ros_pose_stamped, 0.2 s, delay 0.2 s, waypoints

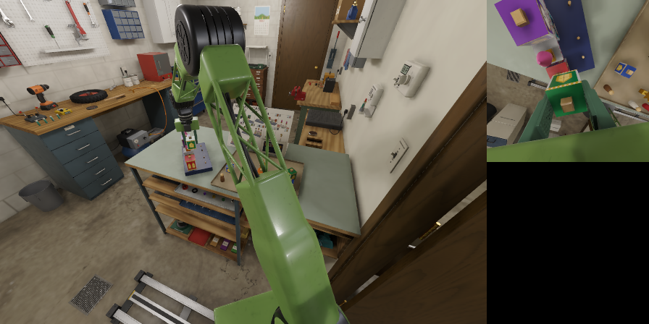R 874 245 192, 0 0 -100, 1 -100 0, 45. Base. Head -14 38. Camera 23 173 691, 77 -20 -61, -25 -97 0
pose: {position: {x: 0.8744, y: 0.2454, z: 0.1921}, orientation: {x: 1.000, y: 0.003, z: 0.001, w: 0.000}}
gripper: {position: 0.0450}
base: {forward: 0.0000, left: 0.0000, turn_left: 0.000}
head: {pan: -0.250, tilt: 0.661}

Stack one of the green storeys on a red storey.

pose: {position: {x: 0.8741, y: 0.2721, z: 0.1486}, orientation: {x: 0.999, y: 0.037, z: 0.001, w: -0.001}}
gripper: {position: 0.0356}
base: {forward: -0.0001, left: -0.0001, turn_left: 0.000}
head: {pan: -0.252, tilt: 0.660}
